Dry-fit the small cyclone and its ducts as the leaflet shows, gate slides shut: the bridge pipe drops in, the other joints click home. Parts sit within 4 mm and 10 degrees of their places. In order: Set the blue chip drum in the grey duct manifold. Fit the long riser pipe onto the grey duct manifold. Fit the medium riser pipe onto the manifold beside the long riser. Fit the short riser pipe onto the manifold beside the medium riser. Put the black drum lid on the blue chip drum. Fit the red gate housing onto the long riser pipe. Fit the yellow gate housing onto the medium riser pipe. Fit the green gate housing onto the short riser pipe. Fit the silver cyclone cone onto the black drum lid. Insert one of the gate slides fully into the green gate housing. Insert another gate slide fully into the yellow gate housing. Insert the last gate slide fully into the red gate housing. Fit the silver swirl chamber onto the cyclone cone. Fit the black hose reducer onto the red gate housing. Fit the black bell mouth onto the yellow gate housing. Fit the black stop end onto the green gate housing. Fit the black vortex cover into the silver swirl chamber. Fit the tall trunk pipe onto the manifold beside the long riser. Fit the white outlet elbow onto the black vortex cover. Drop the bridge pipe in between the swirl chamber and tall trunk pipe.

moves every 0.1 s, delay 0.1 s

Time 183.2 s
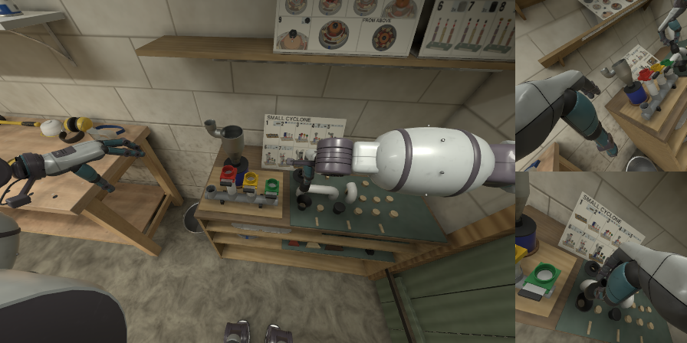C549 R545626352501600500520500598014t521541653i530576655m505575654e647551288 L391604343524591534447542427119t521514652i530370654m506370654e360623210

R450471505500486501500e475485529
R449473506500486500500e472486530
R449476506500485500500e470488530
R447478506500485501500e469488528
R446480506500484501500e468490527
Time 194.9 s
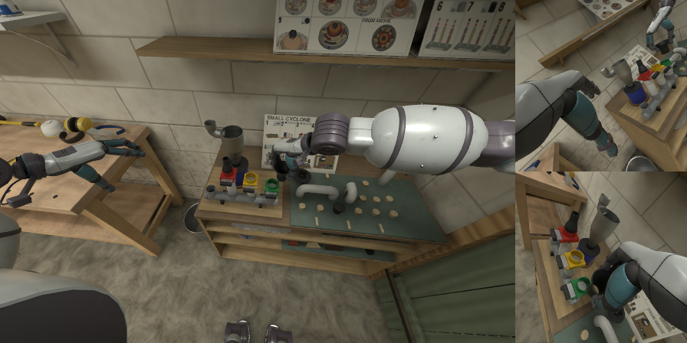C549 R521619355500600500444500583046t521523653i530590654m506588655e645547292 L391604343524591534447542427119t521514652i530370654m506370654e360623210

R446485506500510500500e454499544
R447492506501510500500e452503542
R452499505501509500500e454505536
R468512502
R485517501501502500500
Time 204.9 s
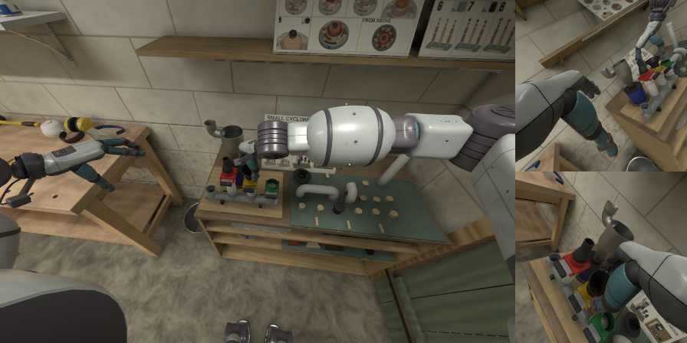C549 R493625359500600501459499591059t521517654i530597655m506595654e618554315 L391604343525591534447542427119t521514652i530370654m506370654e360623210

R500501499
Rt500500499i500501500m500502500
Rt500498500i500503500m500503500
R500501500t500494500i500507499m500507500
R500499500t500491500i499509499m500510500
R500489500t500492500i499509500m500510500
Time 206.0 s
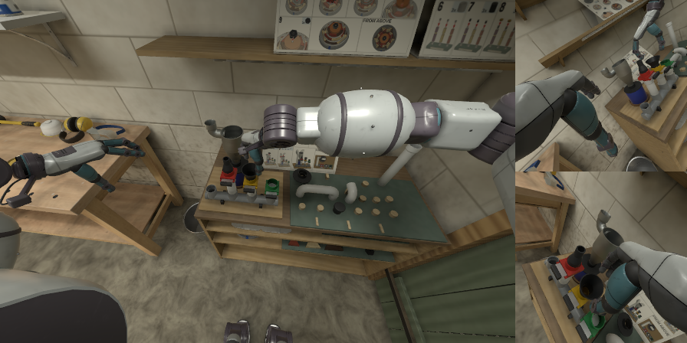C549 R498613358500600500457500590069t521514653i530603654m506603655e623546312 L391605343525591534447542427119t521514652i530370654m506370654e361623210

R558512494500490500500t500503500i500497500e549501454
R558514494499489500500t500501500i500499500e546501452
R556516494499489500500t500503500i500498500m500498500e541501452
R555517495500490500500t500499500i500501500m500499500e537500452
R555520494500491500500e532500453
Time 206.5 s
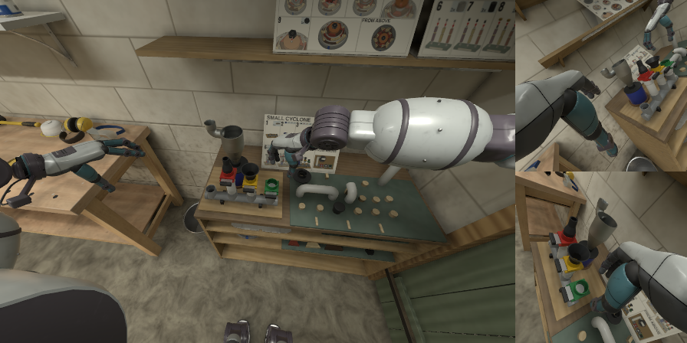C549 R525617355500600500441500581064t521516653i530600655m506601655e646545290 L391604343525591534447542427119t521514652i530370654m506370654e360624210

R554523494499490500500i500501500e527501456
R553525495499490500500e522502460
R552528495499491500500e519503464
R550531495500491500500e515504468
R548532495500491500500
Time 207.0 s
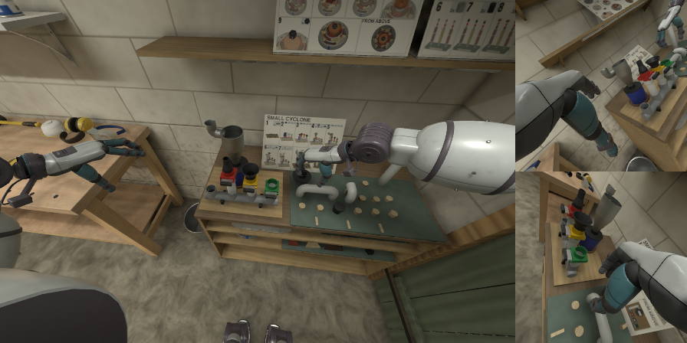C549 R553629353500600500428500569064t521516653i530601655m506601655e660546268 L391604343525591534447542427119t521514652i530370654m506370654e361624211

R547533495500491499500
R547535495499492499500
R547535495499492500500
R547534496500491500500
R544536495500491499500
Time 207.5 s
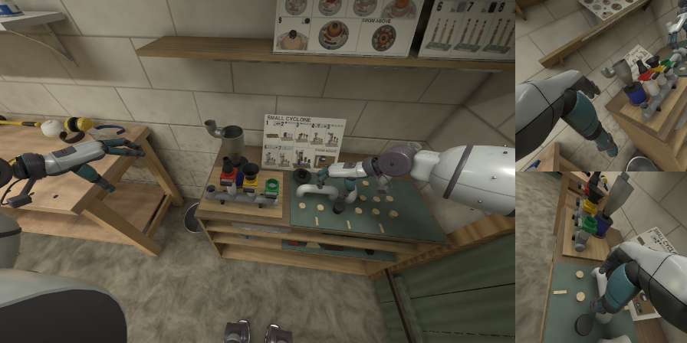C549 R578647350500600500418500557064t521516653i530601655m506601655e665550254 L391604343525591534447542427119t521514652i530370654m506370654e361624210

R539536496500493499500e501509494
R525532497500496500500
R511526499500498500500
R503515500500499499500
R501506500
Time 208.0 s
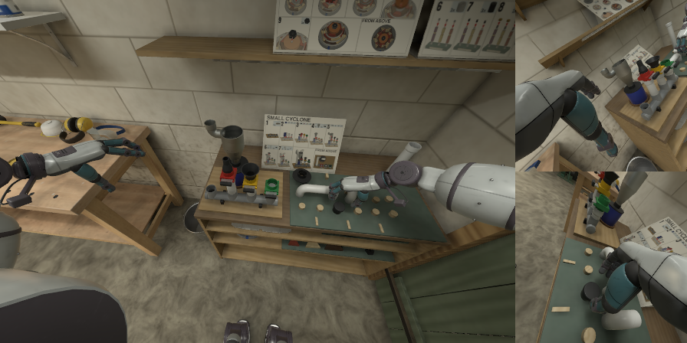C549 R594664348499600500412499548065t521516653i530601655m506601655e665556251 L391604343524591534447542427119t521514652i530370654m506370654e360623211

hold
hold
R499508499
R498516498t500502500i500498500m500498500
R498521498t500505500i500495500m500495500
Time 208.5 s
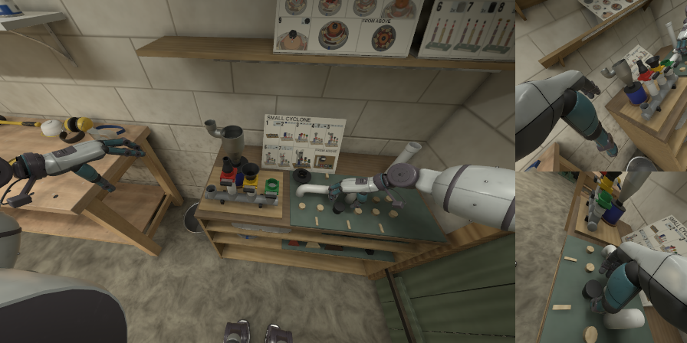C549 R594666348500600500412500548065t521516653i530601655m506601655e665557252 L391604343525591534447542427119t521514652i530370654m506370654e361623211

R499518500t500508500i500492500m500491500
R500512500t500510500i500490500m500490500
Rt500501500i500498500m500499500
Rt500508499i500494499m500497499
Rt501521495i500486497m500493498
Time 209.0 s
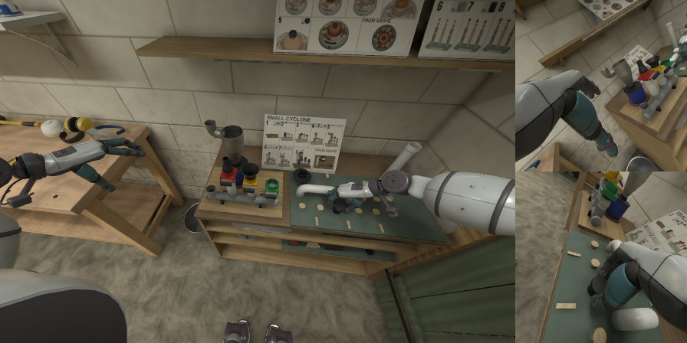C549 R594674348500600500412500548046t522524653i530591655m506591655e664560254 L391604343524591534447542427119t521514652i530370654m506370654e360623210

Rt503535490i500477494m500487496
Rt504534490i499476494m500489497
Rt504534490i499475494m500488497
hold
R500498500
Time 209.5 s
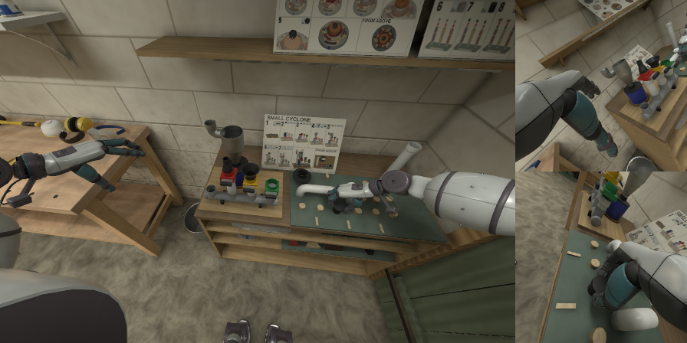C549 R594674348500600500412500548040t521528653i530590654m505588654e664560254 L391604343525591534447542427119t521514652i530370654m506370654e361623210

R500491500i500477494
R499481500t503532491i500479494m501490497e503490497
R497471501t503529492i499480495m501491498e504485495
R492465501500502500500t503527493i499481496m501492498e504485494
R482461503500505500500t503526494i499482496e503485496
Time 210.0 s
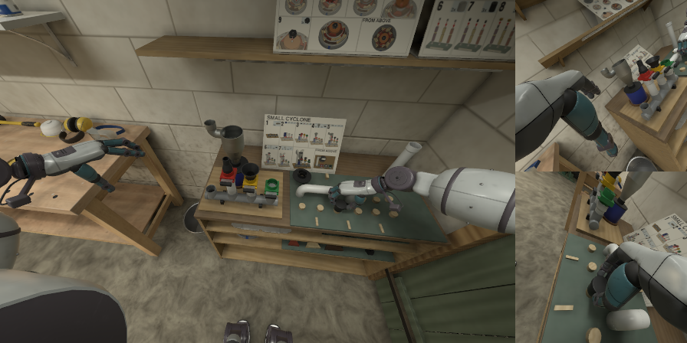C549 R593667347500600500412500548040t521527653i530589654m506588654e665557252 L391604343525591534447542427119t521514652i530370654m506370654e360623210

R470461503499507500500t503525494i499483496e501485502
R462462504500508500500t503523494i499484496m500493498e498486508
R459464505500509500500t503522495i499485496e497487512
R458466505500510501500e496490514
R457467504500510501500t502525494i500483496e494492518
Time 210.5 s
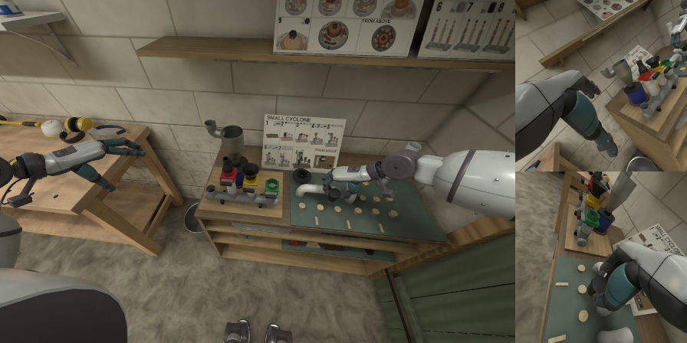C549 R578647350501600500419500558041t522527653i530589655m506588654e665549254 L391604343525591534447542427119t521514652i530370654m506370654e361624211

R455468505500510501500t502527492i500481495m501492497
R454471505500511500500t503528492m501491497
R452474505500512500500
R451476505500512500500t503530492i499479495
R450480505500512501500t503531491m500490497e480500538
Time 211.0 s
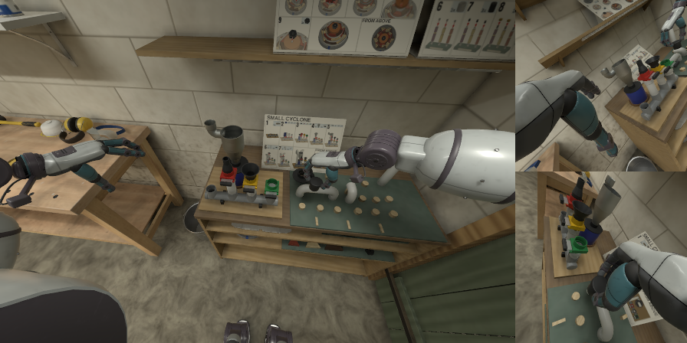C549 R555631352500600500432500573040t522527653i530589654m506588654e661547266 L391604343524591534447542427119t521514652i530370654m506370654e360623211

R449482506501512501500e476500542
R448484506501512500500t503530492m500491497e471503545
R447489505500512500500t503529492i499480495e467506547
R449493505500512500500e464508546
R454501504500511500500t503527493i499481495e464510541
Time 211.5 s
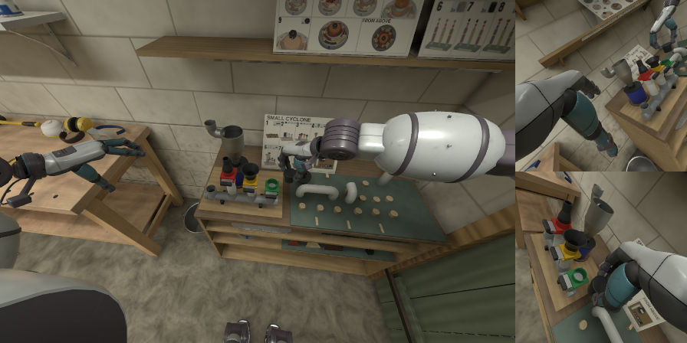C549 R528622355500600500449500586040t522528653i530589655m506588654e647548288 L391604343524591534447542427119t521514652i530370654m506370654e360623211

R470509503501507500500m501492497
R487516501501503500500t502526494i500482496m501492498
R498514499
hold
R501500500t502524494i499484496m500493498
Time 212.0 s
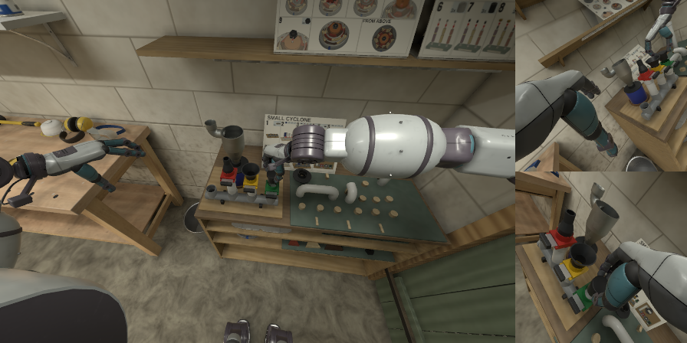C549 R515627356500600500459500591041t521527653i530589655m506588654e636554301 L391605343525591534447542427119t521514652i530370654m506370654e361623210

Rt502521495i499485497
Rm500494498
Rt502523495m500493498
R501502501499500500500t503526493i499482495m501492497
R501507501498500499500i499481495
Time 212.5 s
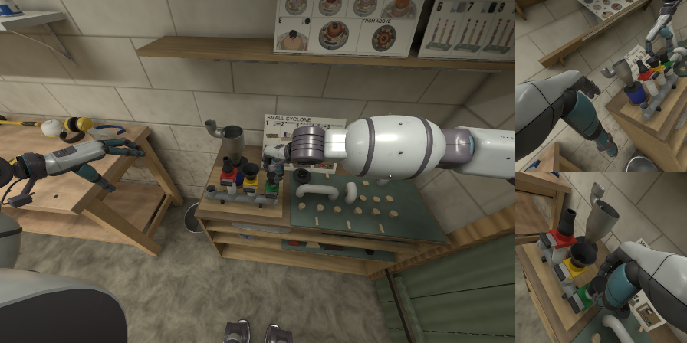C549 R515627356500600500459500591041t521527653i530590655m506588654e637554300 L391605343525591534447542427119t521514652i530370654m506370654e361624211

R500511501498500499500
R499510501t503528492i500481495m500491497
R500509501t503529492i500480495
R500510500t503530492
R500512499e498504501
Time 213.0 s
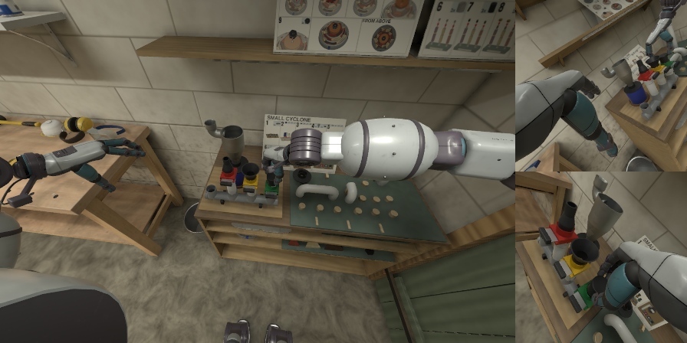C549 R515631357501600498459502591040t522527653i530589654m506588654e635556301 L391605343525591534447542427119t521514652i530370654m506370654e361624211

R500513500t503529492i499480495
R500513500
R500515500t503528493i499481495
R501516500
R501515500t503531491i499481495
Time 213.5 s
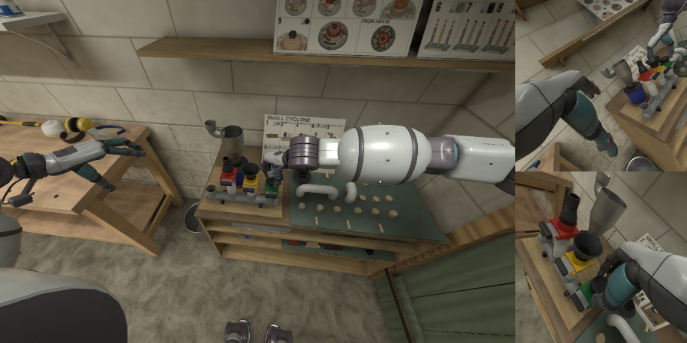C549 R515636357501600499459501591040t521527653i530588654m506587653e635558302 L391605343524591534447542427119t521514652i530370654m506370654e361624211

Rt503534490i500479495m501491498
Rt504536489i500478494m501490498
hold
R501511500
R501506500
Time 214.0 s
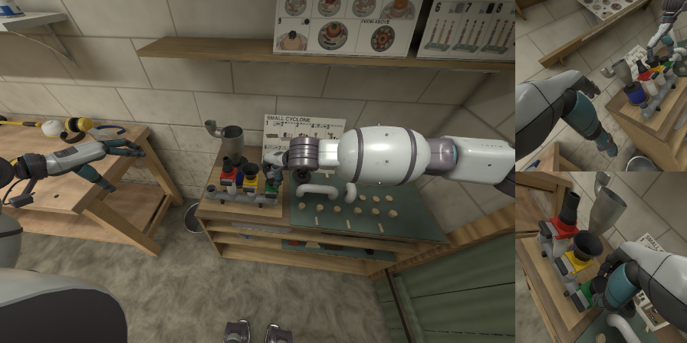C549 R515636358501600499459501591040t521527653i530588654m506587653e635559302 L391605343524591534447542427119t521514652i530370654m506370654e361624211

R500501500
R500497500
R500496500t503535490i499479495
R500496500t503533491i499480495m500491498
Rt502530492i499482496m500492498
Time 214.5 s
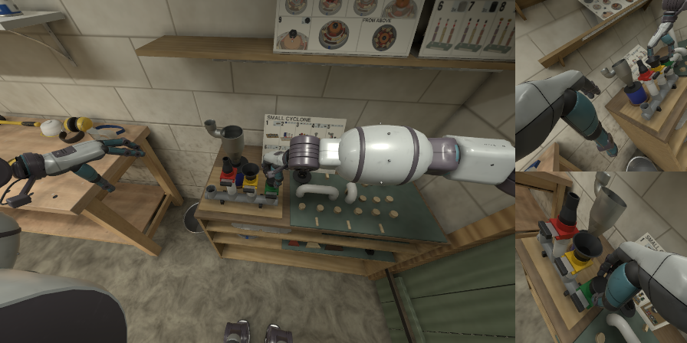C549 R515635356501600498459502591040t522527653i531588654m506587654e635558301 L391604343525591534447542427119t521514652i530370654m506370654e360623210

Rt502527493i499484496m500493498
Rt502523494i499485497m500494498
R500497500499500500500t501512498i500493499m500497499
R500499500t500501500i501500500m501500500
R500500500t500500499i500501500m500501500
R500501499t500500499
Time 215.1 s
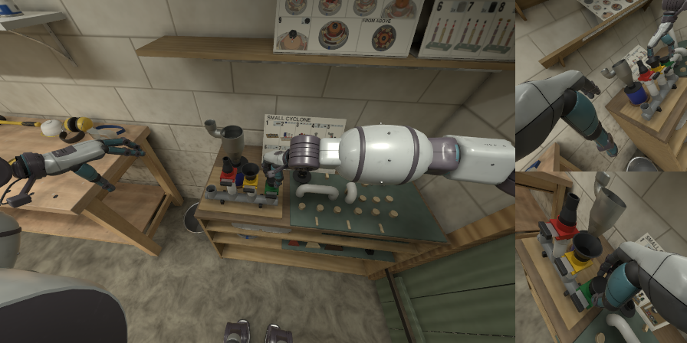C549 R515635357501600498459502591043t522525653i531589655m506588654e635558301 L391604343525591534447542427119t521514652i530370654m506370654e361623211

R500502499i500501500m500501500
Rt500500501i500501500m500501500
Rt500496501i500505500m500505500
R500502500t500492500i499508500m500508500
R500496500t500492500i499508500m500509500e500494502
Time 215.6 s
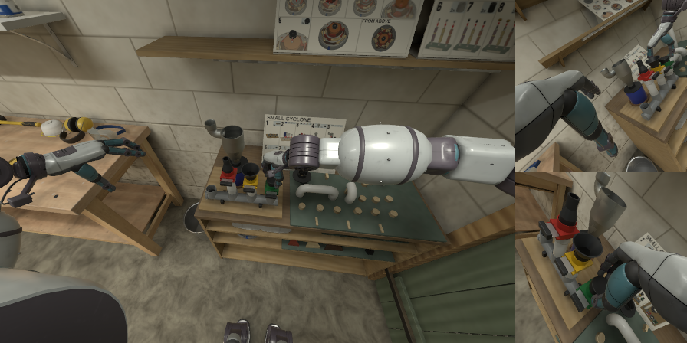C549 R515635357501600498459502591048t522523653i531592655m506590654e635558301 L391605343525591534447542427119t521514652i530370654m506370654e361624211

R500485500t500496500e501487502
R507480506500501500500i500501500
R519485516500502500500
R529499526500502500500
R535514531500503500500
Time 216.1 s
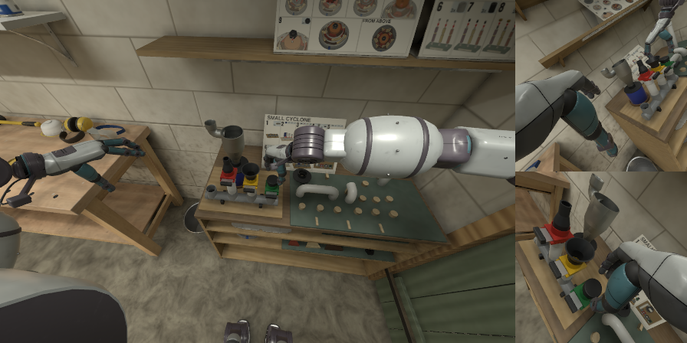C549 R518629359501600498461502592062t522516653i530599655m506599654e637553300 L391604343525591534447542427119t521514652i530370654m506370654e361623211

R537525533500503500500e510506488
R536528533501503500500e508507490
R536526533502503500500e506508491
R536529532501503500500e505510493
R536527532501503501500e503509495
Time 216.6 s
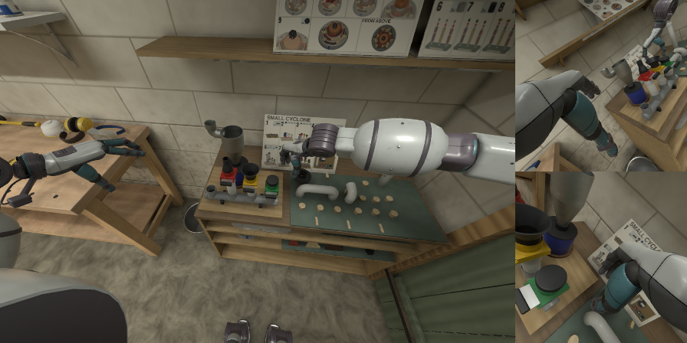C549 R537640376501600498465502594062t522516653i530599655m506599654e642556294 L391605343524591534447542427119t521514652i530370654m506370654e361624211

R536528533501503501500e501509497
R535528531501504500500e499510499
R532530529501503500500e497512501
R524530521501502500500e496513502
R514527512e496513501
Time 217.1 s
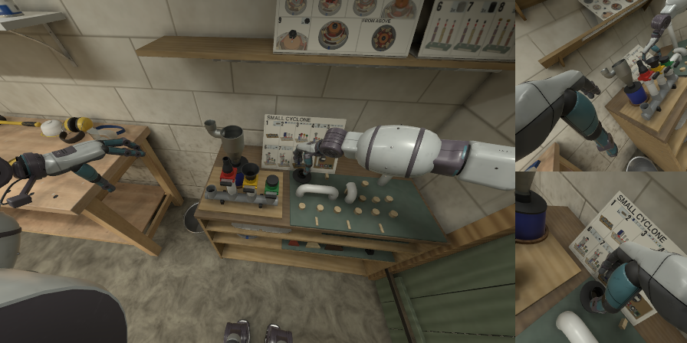C549 R555655393500600499470501596062t522516653i530599655m506599654e641561293 L391604343524591534447542427119t521514652i530370654m506370654e360623210

R505519504e497510501
R501509501e498505500
hold
hold
hold
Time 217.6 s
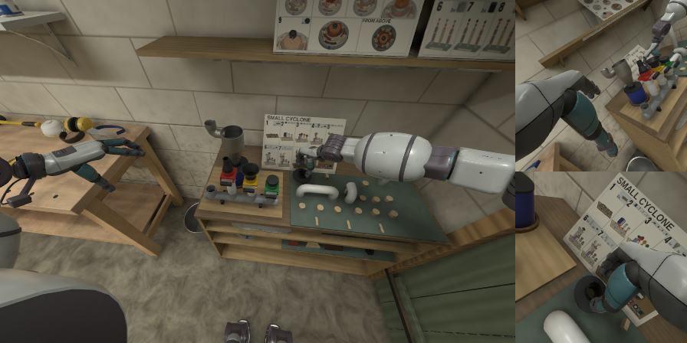C549 R559663397500600500471500596062t522516653i530599655m506599654e640564294 L391604343525591534447542427119t521514652i530370654m506370654e361624211

hold
R501505499
R501511497
R501515497
R500515500t500502500i500498500m500499500
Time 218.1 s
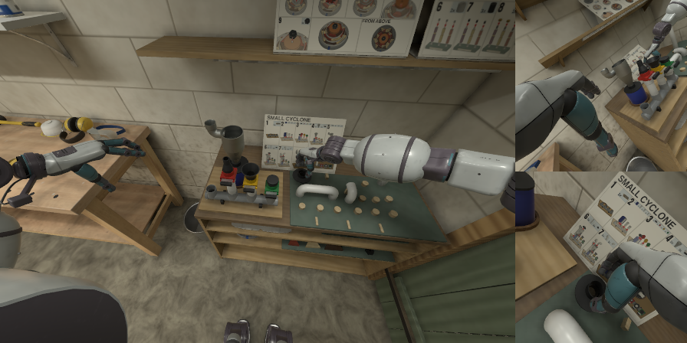C549 R559665396500600499471501596062t522516653i530599655m506599654e640566294 L391605343525591534447542427119t521514652i530370654m506370654e361624211

R500515500t500506500i500495500m500495500
R500514499t500509500i500492500m500492500
R500507500t500511500i500490500m500490500
Rt500501500i500499500m500497500
Rt500508499i500494499m500497500
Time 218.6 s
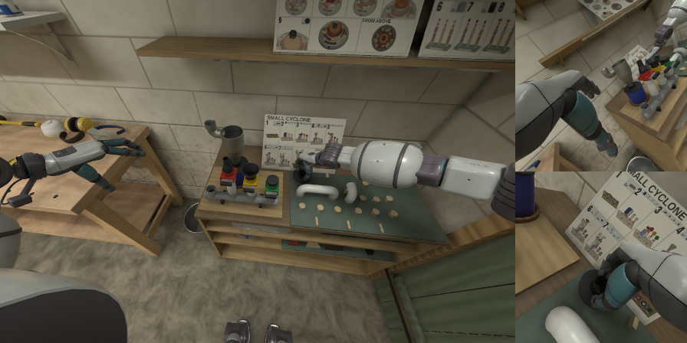C549 R559672396500600500471500596046t522525654i530591655m506592654e639570294 L391605343525591534447542427119t521514652i530370654m506370654e361624211

Rt501521495i500486497m500494498
Rt503535489i499476493m501488496
Rt504534489i499475493
Rt504534489i499474493m501488497
hold
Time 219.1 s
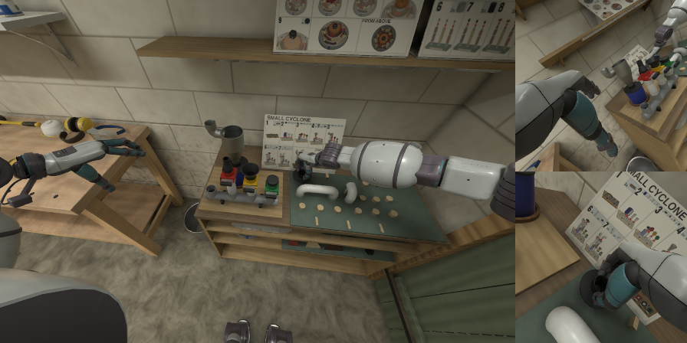C549 R559672396500600500471500596038t521530653i530589654m506588654e639570294 L391605343525591534447542427119t521514652i530370654m506370654e361624211

R500498500
R500491500
R500480500t504532490i499476493m500489497e504487500
R498468500t504530491i499478494m500490497e506481500
R495459500t504529491m500491497e506478500
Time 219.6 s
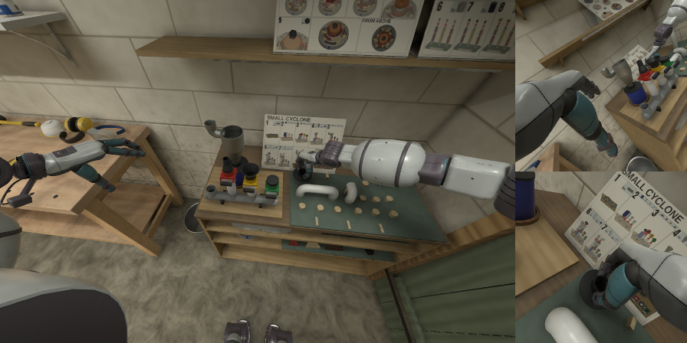C549 R559668395500600500471500596038t521530653i530588655m506588654e640567294 L391604343525591534447542427119t521514652i530370654m506370654e361624210

R488454500t503528492i500479494e503478502
R479450501500499500500t503527493i500480495e499477506
R469452500m501492498e494479511
R464457500t503526493e490482515
R461459500500498500500i499481495e486483518
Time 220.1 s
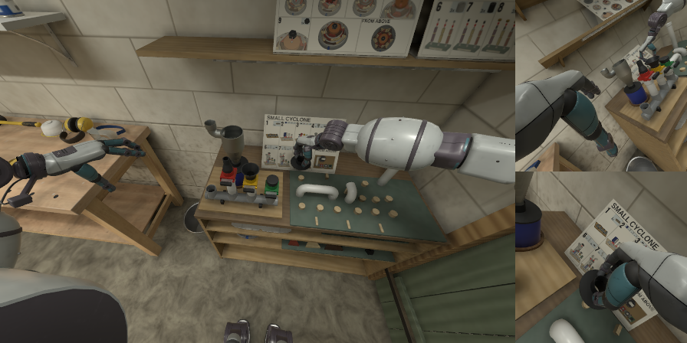C549 R551645396500600500470500596038t521529653i530588655m505588654e640557296 L391605343524591534447542427119t521514652i530370654m506370654e360624211

R459459500e484483519
R459459500500498500500e482482520
R458460500499498500500t503527492i499480495e480482520
R458460500499498500500e478482520
R458459500500498500500e477481520
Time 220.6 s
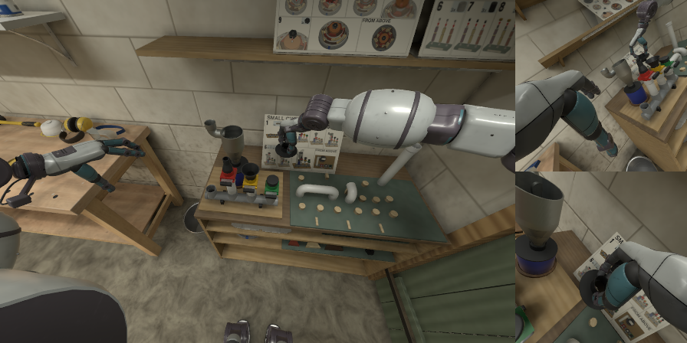C549 R530624395500600500468500595038t521529653i530588655m506588654e632547305 L391604343524591534447542427119t521514652i530370654m506370654e360623210

R459461500500498500500t503529491i499479494m500491497e476481520
R459461500500498500500e475480519
R459459500500498500500e473479518
R459460500500498500500e472479518
R459460500500498500500e471479517
